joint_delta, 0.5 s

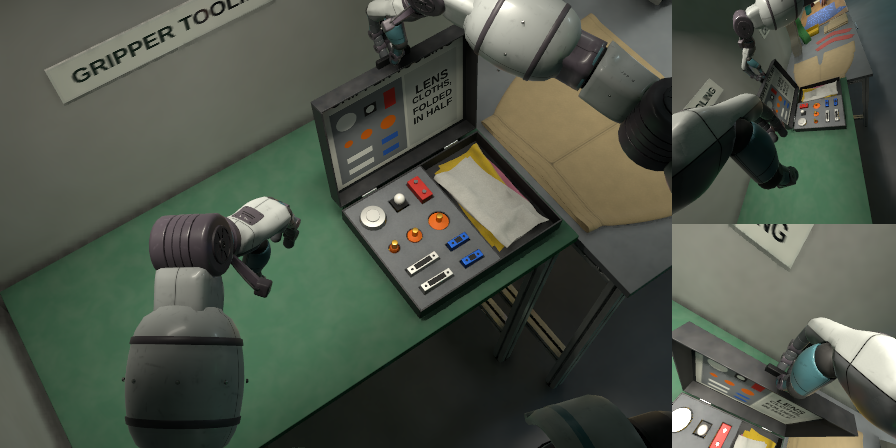R joints 113 -3 -81 40 73 -73 27, 934 171 354, -13 -4 -99, 94 30 -13, 6, tips 21 46 153, 29 72 155, 6 73 154. L joints 79 96 -39 110 116 -76 -24, 510 506 443, 0 0 -100, -74 67 0, 60, tips 22 -18 153, 30 -98 155, 6 -98 155. Torso joints 515. Base. Camera -41 510 1490, 48 -10 -87, -27 -96 -4

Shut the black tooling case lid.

R494583492680454512607494t501509497i500492497m500499499 L500501500501500500500499t500499500i500500500m500500500 B500500500
